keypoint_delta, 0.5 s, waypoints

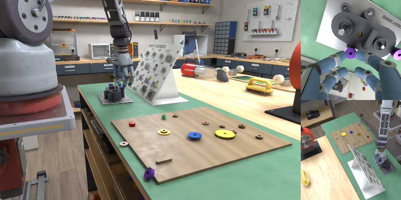R -127 211 1062, 4 100 8, -73 -3 69, 15, tips 18 -15 147, 18 16 146, -18 15 146, -18 -15 146. Base. Camera 289, 0 27 96, 100 0 0

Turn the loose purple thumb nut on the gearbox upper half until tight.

R494503505484501532475501468t500500500i500499500m500501500r500500500
